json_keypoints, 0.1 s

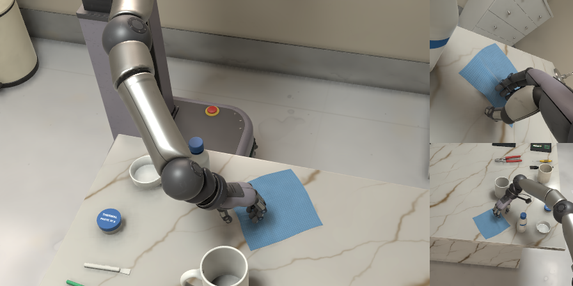R 379 -589 21, 1 1 -100, 80 59 1, 31, tips 12 18 104, 18 61 106, 3 61 105, -10 61 102. Camera 586 -1226 995, -23 62 -75, 96 28 -7
{"arm": {"points": [378.0, -589.8, 140.6, 358.5, -603.7, 20.4, 399.2, -573.7, 20.9], "thumb": [12.1, 17.9, 104.4], "index": [18.0, 61.5, 105.5], "middle": [3.3, 60.7, 105.2], "ring": [-10.4, 61.3, 102.4]}}

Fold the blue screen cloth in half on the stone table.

{"arm": {"points": [376.4, -590.5, 141.0, 357.3, -604.5, 20.7, 397.6, -574.3, 21.4], "thumb": [12.3, 18.0, 104.4], "index": [18.0, 60.8, 105.6], "middle": [3.1, 60.8, 105.7], "ring": [-10.3, 61.6, 102.4]}}
